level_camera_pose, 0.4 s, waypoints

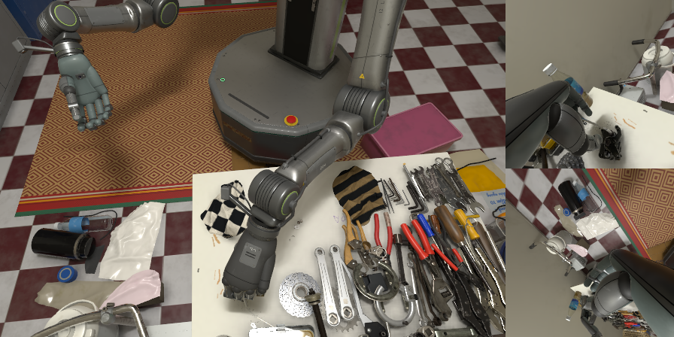R -414 575 491, 35 0 -94, 0 100 0, 18, tips 18 38 148, 25 74 149, 5 73 149, -15 75 145, -33 77 130. L -38 738 161, -5 100 -6, 39 7 92, 27, tips 18 -23 148, 18 -84 149, 7 -52 88, -12 -48 79, -25 -46 71. Camera 830, -1 85 52, 100 1 0
R396644373535500406500600500018t500500500i500500500m500500500r500500500l500500500 L490685290495600494539507592027t500500500i500500500m500500500r500500500l500500500

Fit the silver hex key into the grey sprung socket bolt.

R397644373535500406500600500018i500500501m500501500l500501500 L490685291500600500529500596024t500497500i499500500m500500501r500500501l500499500
